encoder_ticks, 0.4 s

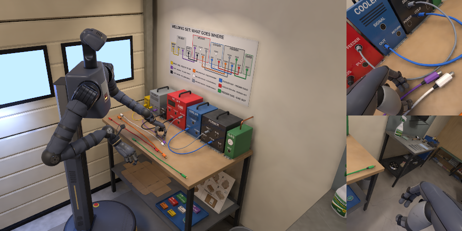R joints -33 30 -28 143 -30 -78 75, 289 -201 985, 16 10 -98, 86 -50 9, 23, tips 15 28 124, 24 66 126, 6 66 125, -10 41 66, -22 39 60. L joints -7 47 -28 99 6 -44 68, 431 339 841, 4 -11 -99, -94 -33 0, 23, tips 15 -27 125, 24 -66 125, 6 -65 126, -10 -40 66, -21 -39 59. Torso joints 884. Base. Camera 505 -1532 1938, 1 90 -44, 100 0 3
1671,2392,1728,3676,1703,1165,2902,23,15,28,124,24,66,126,6,66,125,-10,41,66,-22,39,60,1968,2584,1729,3174,2113,1551,2818,23,15,-27,125,24,-66,125,6,-65,126,-10,-40,66,-21,-39,59,884,0,0,2048

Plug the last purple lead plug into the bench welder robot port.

1672,2392,1729,3676,1705,1164,2901,23,15,28,124,24,65,126,7,66,125,-10,41,65,-21,39,60,2013,2542,1695,3153,2093,1525,2820,23,15,-28,124,24,-66,125,6,-65,126,-10,-40,67,-21,-39,58,884,0,0,2048
